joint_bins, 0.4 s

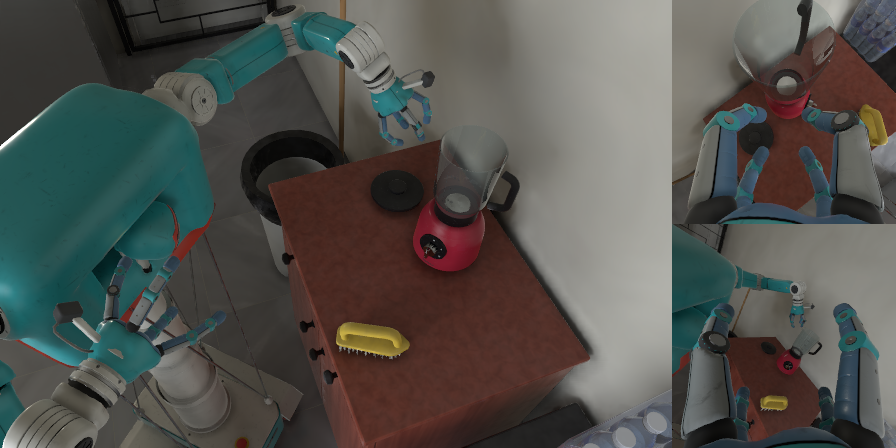R joints 37 27 8 138 104 -75 99, 291 -102 506, -1 100 -7, 97 -1 -25, 126, tips 0 -73 123, 72 0 123, 0 72 123, -72 0 123. L joints 19 85 4 120 -107 89 -5, 436 475 371, 53 12 -84, 69 -64 35, 56, tips 0 35 123, 34 0 123, 0 -35 123, -34 0 123. Torso joints 622. Camera 637 -320 1113, -26 54 -80, 90 43 0

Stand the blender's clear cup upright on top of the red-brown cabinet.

128 128 128 129 128 128 128 255 128 128 128 128 128 128 128 128 128 128 128 128 174 116 96 87 128 128 108 111 128 128 128 128 128 128 128 128 128 128 128 128 128
